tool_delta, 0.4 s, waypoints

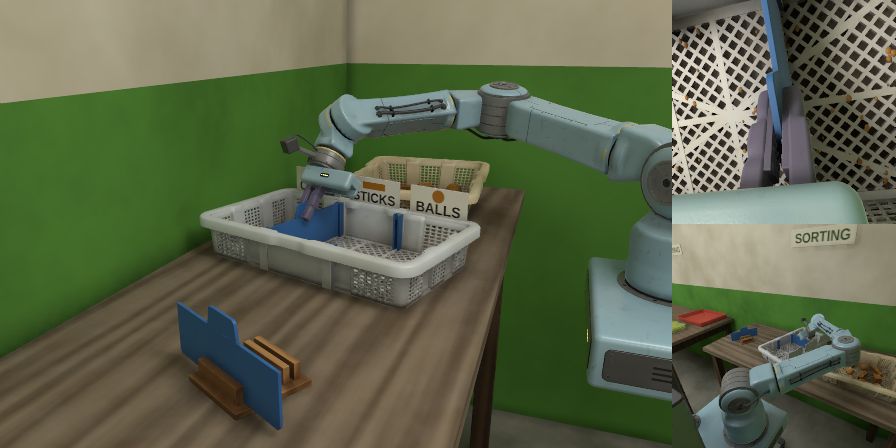R -58 298 1016, -39 77 -51, -81 -2 59, 3. Base. Camera 374, 0 30 95, 100 0 0

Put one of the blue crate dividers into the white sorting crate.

R499500500501500500511 B500500500
